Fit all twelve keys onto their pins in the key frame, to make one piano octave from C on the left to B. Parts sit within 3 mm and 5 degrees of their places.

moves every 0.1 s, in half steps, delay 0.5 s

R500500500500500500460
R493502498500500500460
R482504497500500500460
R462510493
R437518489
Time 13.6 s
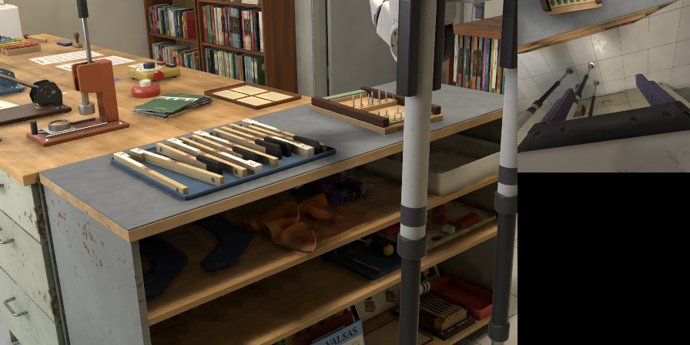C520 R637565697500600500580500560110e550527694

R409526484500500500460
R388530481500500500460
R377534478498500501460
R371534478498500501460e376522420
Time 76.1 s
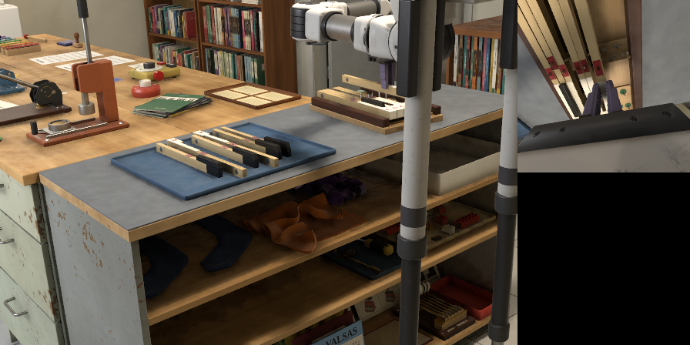C520 R582621757500600501586500551012e522561689

R500506500
R500514500e498514501
R500522500
R500522500
R500522500
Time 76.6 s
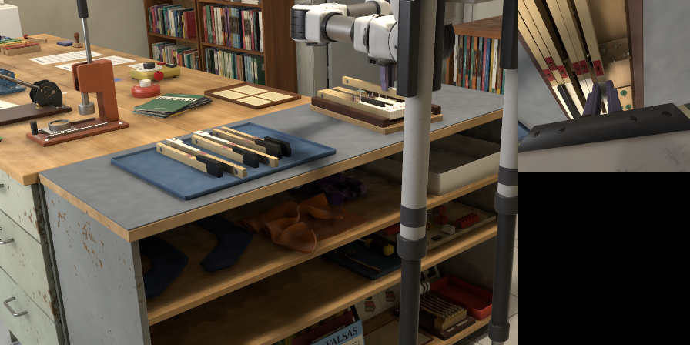C520 R582623757500600501586500551012e522561689

R500518500
R500514500
R500510500500500500510
R500506500500500500504
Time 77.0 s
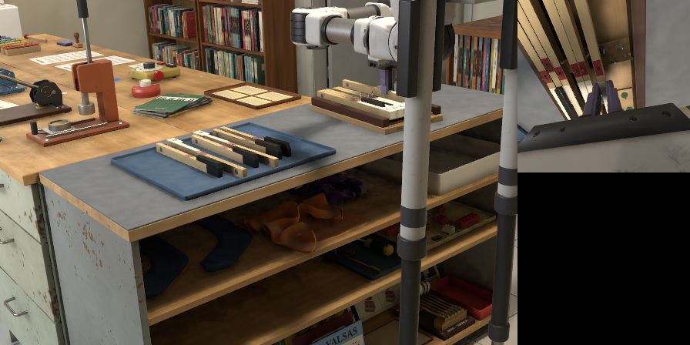C520 R582626757500600500586500551012e522564689

hold
hold
hold
hold
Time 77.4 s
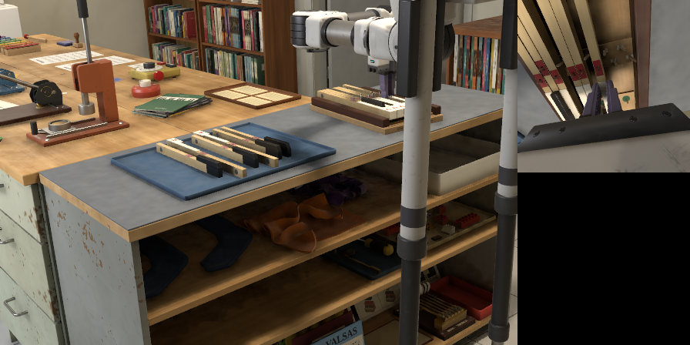C520 R582629757500600500586500551012e522566689

hold
hold
R500488500
R499474498500500500508
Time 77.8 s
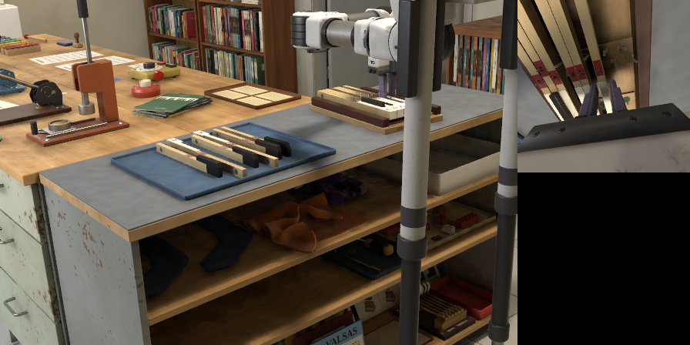C520 R582630757500600500586500551016e523566689

R485456489
R466450474
R435462450
R410480430500498500500
R393494418
R389498414500498500500
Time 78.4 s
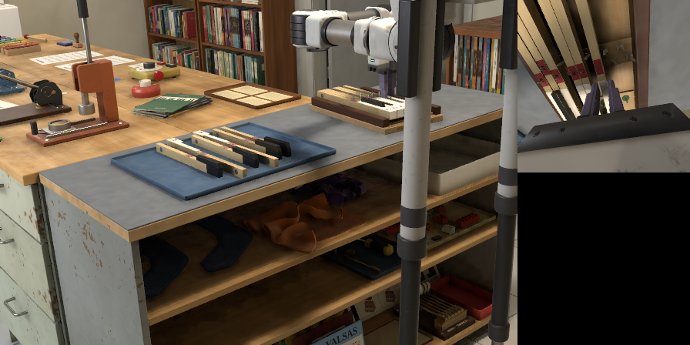C520 R582626756500600500586500551016e521563689

R389500414498496501500e419506390
R389502414
R391502415497496500500
R389502414
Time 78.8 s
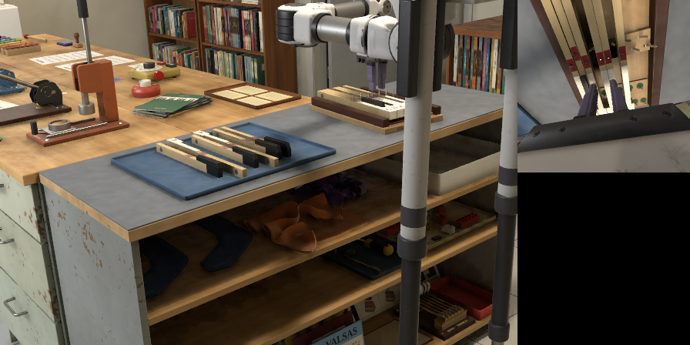C520 R568620746500600501585499552024e506560675

R389500414499496498500
R391500415498496501500
R391500415498496501500
R391500415498496501500
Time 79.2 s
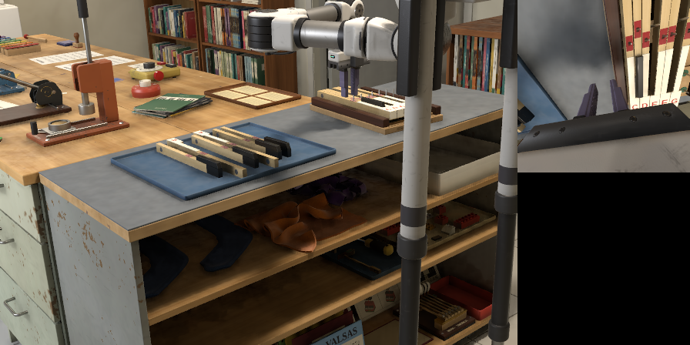C520 R546620728500600501584500554024e491561652

R391500415e495506382
R391500415498496501500
R389502416
R389502414498496501500
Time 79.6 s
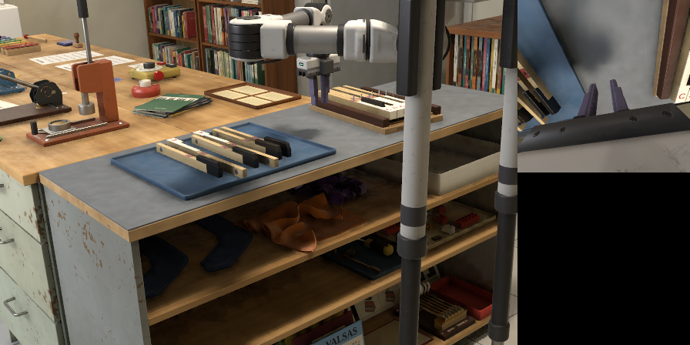C520 R523620711500600500583500556024e484560627

R392506417
R396514418
R412530433
R434540449500498500500
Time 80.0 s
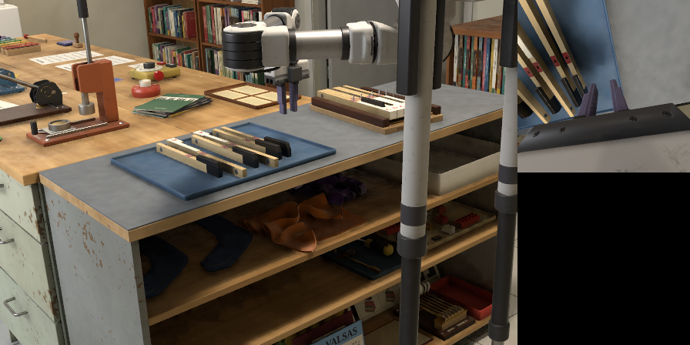C520 R501620694500600500582500558024e484561603

R461538471
R482528486
R496516498
R498510501
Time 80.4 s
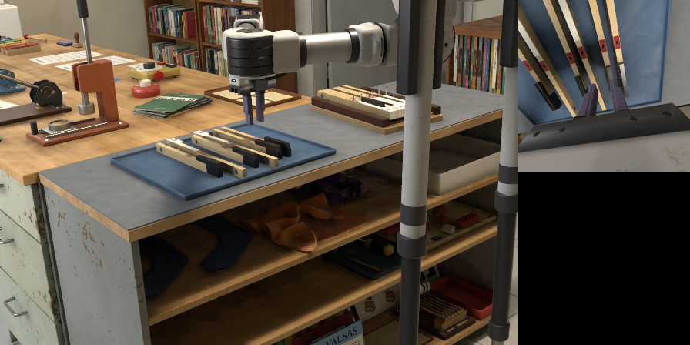C520 R480622677500600500581500559024e488562586

hold
hold
hold
R502510499e500512503
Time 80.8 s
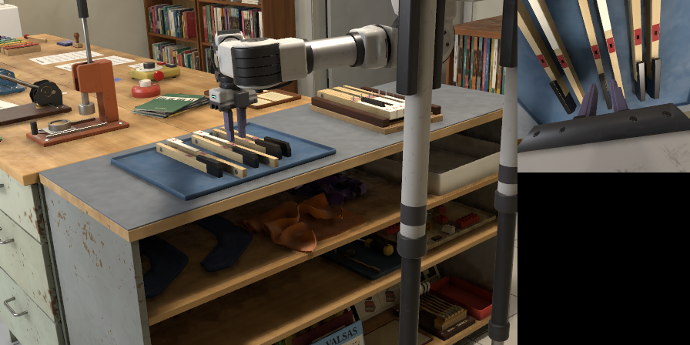C520 R473628672500600500580500559024e489564583

R502520499
R500526500
R498520501
R500514500
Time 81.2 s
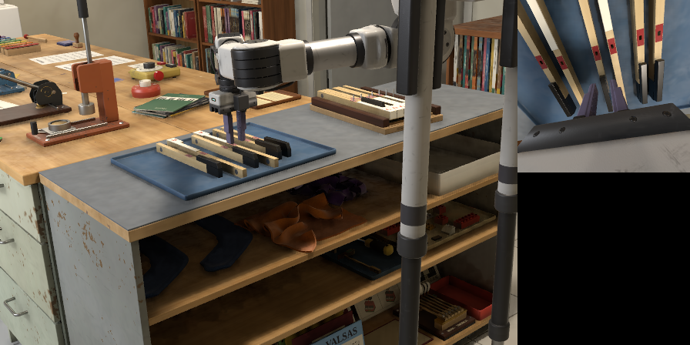C520 R473629672500600500580500559024e489565584

R500508500498500501476
R499504498
R500502500500500500500
hold
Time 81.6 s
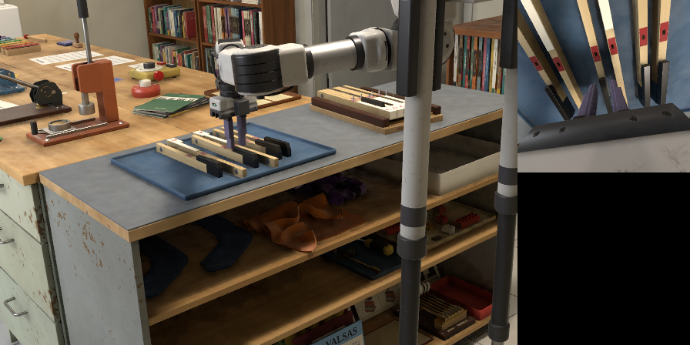C520 R473633672500600500580500559024e489568584

hold
hold
R500498500
R500488500
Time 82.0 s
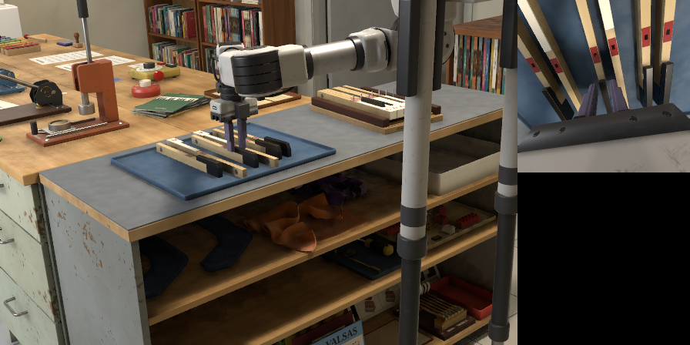C520 R473635672499600499580501559023e489568584

R500472500
R501442502
R508420506
R536414529
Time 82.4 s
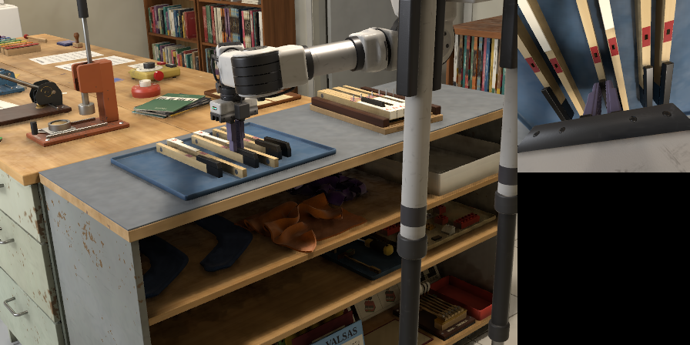C520 R473635672500600499580501559010e489568584

R570426556500502500500
R596454578
R608478586500504500500e479490588
R613494589502504499500e481502599
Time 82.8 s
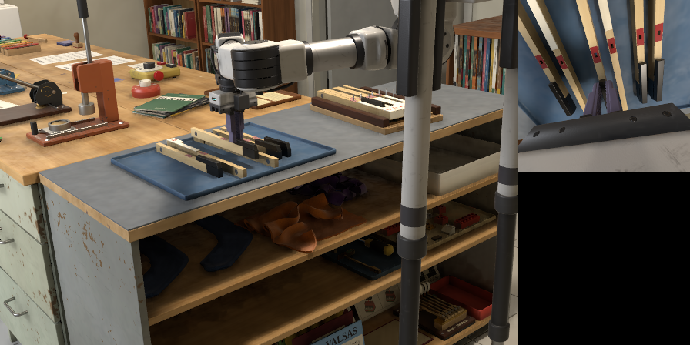C520 R473624672499600499580501560010e489562584

R613498589502504499500e486502608
R613502589502504499500
R610502589502506499500
R610500589502506499500
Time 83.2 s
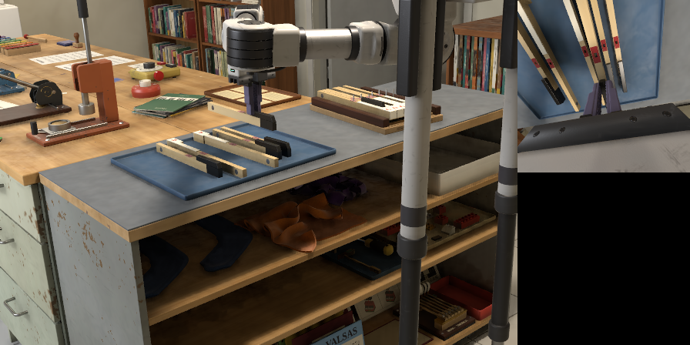C520 R493614688499600499581501558010e485557597

R610498589
R613498589502504499500
R613500589502504499500
R612500588503506500500
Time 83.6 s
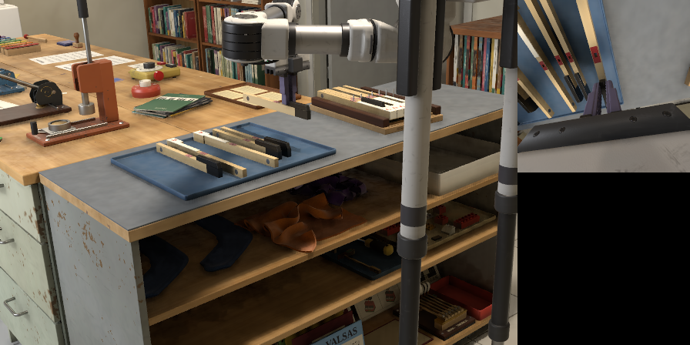C520 R513614704499600499583501556010e484556619

R610500589
R610498589501504502500
R608500586e572506609
R597504577502502499500
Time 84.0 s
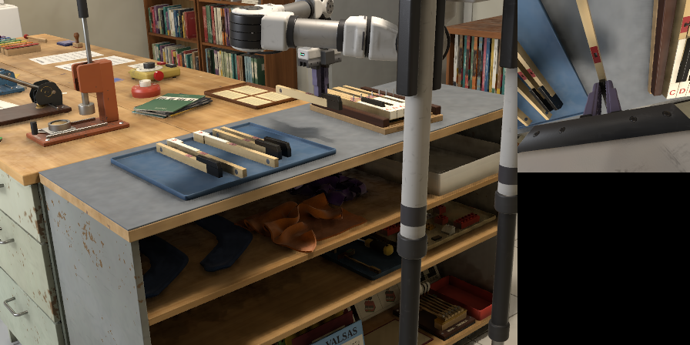C520 R536614722500600499584500553010e489555645

R578510565
R551510543
R528512523
R511510509
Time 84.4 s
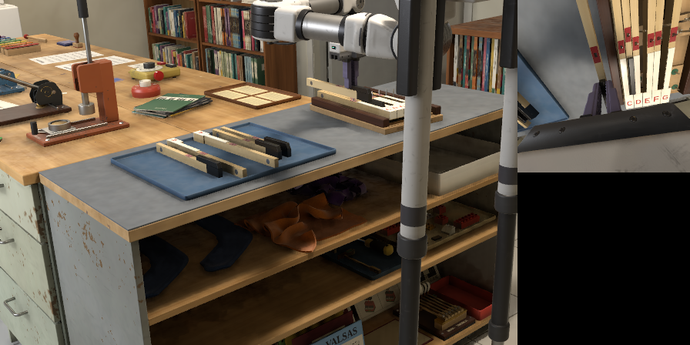C520 R558614740499600499586501551010e502555670

R501508504
hold
hold
hold
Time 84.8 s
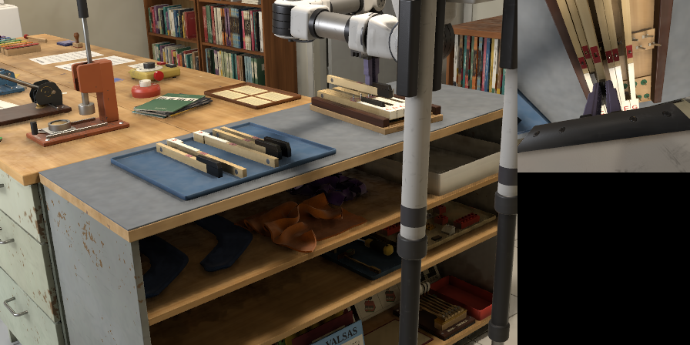C520 R570616750500600500586500551010e512557681

R498502501
R498504501
R498506501
R500506500
R500508500
R500510500
